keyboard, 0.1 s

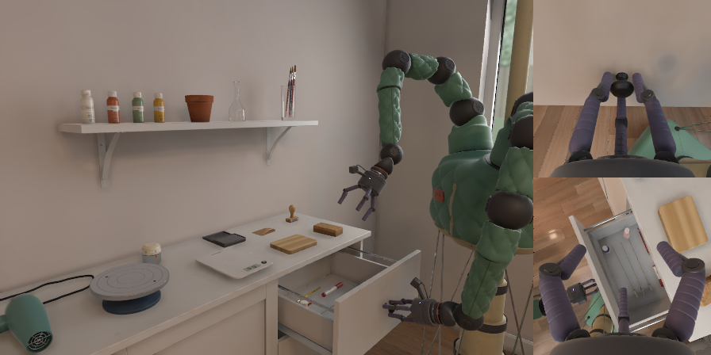R 293 324 1186, -58 77 -25, -70 -32 64, 102. L 414 639 1114, -66 29 69, 53 -48 71, 35. Camera 726, 0 17 99, 100 0 0

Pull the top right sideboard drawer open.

L> d2 s2 x34
